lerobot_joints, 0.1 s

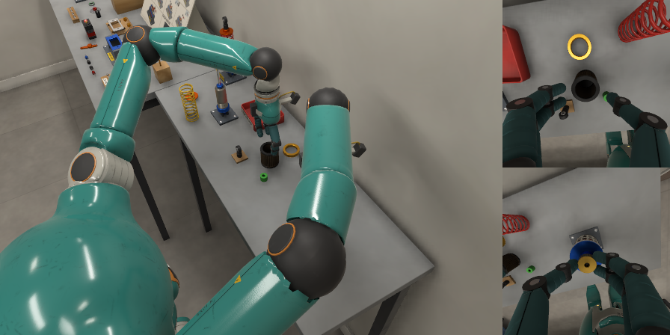R joints 156 31 -108 71 134 -82 158, 515 61 139, 0 0 -100, -12 -99 0, 20, tips 0 -19 146, 12 18 147, -12 18 147. L joints 145 88 -106 106 -69 86 -50, 494 304 85, 0 0 -100, -4 -100 0, 59, tips 0 39 145, 12 -38 147, -12 -38 147. Torso joints 348. Base. Camera 240 -401 826, 18 64 -75, 94 -34 -7
{"right_j1.pos": 155.9, "right_j2.pos": 30.7, "right_j3.pos": -107.6, "right_j4.pos": 70.9, "right_j5.pos": 133.7, "right_j6.pos": -82.0, "right_j7.pos": 158.3, "right_grip.pos": 16, "right_thumb_x.pos": 0.0, "right_thumb_y.pos": -19.4, "right_thumb_z.pos": 146.2, "right_index_x.pos": 11.5, "right_index_y.pos": 17.6, "right_index_z.pos": 147.2, "right_middle_x.pos": -11.5, "right_middle_y.pos": 17.6, "right_middle_z.pos": 146.9, "left_j1.pos": 144.5, "left_j2.pos": 88.3, "left_j3.pos": -105.6, "left_j4.pos": 105.7, "left_j5.pos": -68.8, "left_j6.pos": 86.4, "left_j7.pos": -49.5, "left_grip.pos": 47, "left_thumb_x.pos": 0.0, "left_thumb_y.pos": 38.9, "left_thumb_z.pos": 145.4, "left_index_x.pos": 11.5, "left_index_y.pos": -37.5, "left_index_z.pos": 146.8, "left_middle_x.pos": -11.5, "left_middle_y.pos": -37.8, "left_middle_z.pos": 147.0, "t1.pos": 348.2, "forward.pos": 0.0, "left.pos": 0.0, "turn_left.pos": 0.0}

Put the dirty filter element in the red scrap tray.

{"right_j1.pos": 154.9, "right_j2.pos": 30.9, "right_j3.pos": -105.9, "right_j4.pos": 70.7, "right_j5.pos": 132.3, "right_j6.pos": -82.9, "right_j7.pos": 149.0, "right_grip.pos": 20, "right_thumb_x.pos": 0.0, "right_thumb_y.pos": -22.4, "right_thumb_z.pos": 146.2, "right_index_x.pos": 11.5, "right_index_y.pos": 21.1, "right_index_z.pos": 147.1, "right_middle_x.pos": -11.5, "right_middle_y.pos": 21.1, "right_middle_z.pos": 146.9, "left_j1.pos": 144.4, "left_j2.pos": 88.3, "left_j3.pos": -105.6, "left_j4.pos": 105.7, "left_j5.pos": -68.8, "left_j6.pos": 86.4, "left_j7.pos": -49.6, "left_grip.pos": 48, "left_thumb_x.pos": 0.0, "left_thumb_y.pos": 39.9, "left_thumb_z.pos": 145.4, "left_index_x.pos": 11.5, "left_index_y.pos": -37.9, "left_index_z.pos": 146.9, "left_middle_x.pos": -11.5, "left_middle_y.pos": -37.7, "left_middle_z.pos": 147.0, "t1.pos": 348.6, "forward.pos": -0.2, "left.pos": -0.1, "turn_left.pos": 0.0}
